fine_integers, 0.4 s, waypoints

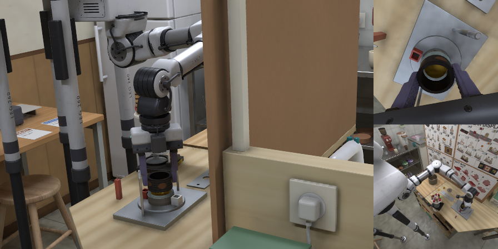R 537 -441 74, 0 0 -100, 84 54 0, 56. Base. Camera 1065 -1463 551, -39 87 -29, 92 39 -6
53723,-44105,7426,-15053,-27532,22,5593,0,0,0

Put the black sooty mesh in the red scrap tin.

54754,-41098,14750,-16170,-26910,-53,5173,-15,-10,0
